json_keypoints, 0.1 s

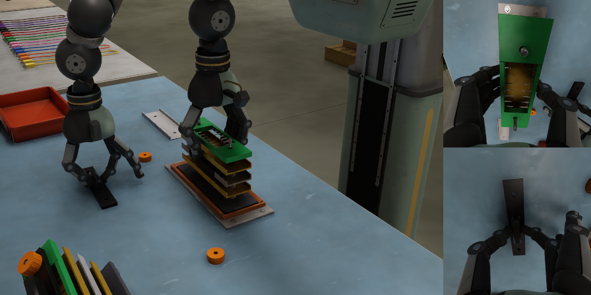R 621 -50 25, 1 1 -100, -100 0 -1, 12, tips 0 -17 145, 23 87 141, 0 13 146, -23 79 144. L 426 68 92, 1 0 -100, 100 -1 1, 49, tips 0 35 145, 23 -32 146, 0 -32 147, -23 -32 147. Base. Camera 813 776 488, -44 -78 -45, -87 50 -1
{"right": {"points": [620.8, -51.2, 145.1, 637.6, -50.6, 25.2, 605.3, -50.4, 25.0], "thumb": [0.0, -16.5, 144.5], "index": [23.0, 86.8, 141.4], "middle": [0.0, 13.4, 146.0], "ring": [-23.0, 78.8, 144.4]}, "left": {"points": [425.0, 67.5, 212.4, 460.3, 67.5, 92.6, 390.9, 68.1, 92.2], "thumb": [0.0, 35.4, 145.0], "index": [23.0, -31.8, 146.5], "middle": [0.0, -31.8, 146.5], "ring": [-23.0, -31.9, 146.7]}, "base": [0.0, 0.0, 0.000]}

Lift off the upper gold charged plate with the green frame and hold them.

{"right": {"points": [620.8, -51.2, 145.1, 645.9, -50.6, 25.2, 596.7, -50.4, 25.0], "thumb": [0.0, -26.1, 144.5], "index": [23.0, 93.3, 136.4], "middle": [0.0, 24.0, 146.0], "ring": [-23.0, 90.8, 137.9]}, "left": {"points": [424.9, 67.5, 212.3, 452.5, 67.6, 92.4, 398.7, 68.0, 92.1], "thumb": [0.0, 33.1, 144.9], "index": [23.0, -28.0, 146.5], "middle": [0.0, -27.9, 146.5], "ring": [-23.0, -28.1, 146.6]}, "base": [-0.1, -0.2, 0.000]}
